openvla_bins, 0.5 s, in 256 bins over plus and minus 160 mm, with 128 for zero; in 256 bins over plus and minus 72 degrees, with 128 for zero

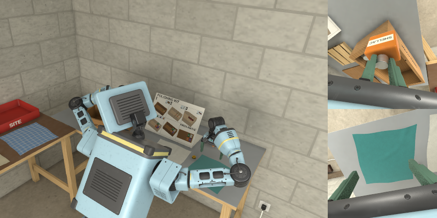R 278 261 1531, -5 88 48, -84 -30 45, 110. L -301 29 1844, -16 66 73, -95 10 -30, 26. Base. Camera 1137, 6 -88 -48

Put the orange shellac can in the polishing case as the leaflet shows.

128 128 128 128 128 128 255 82 109 160 130 111 119 1 128 128 128
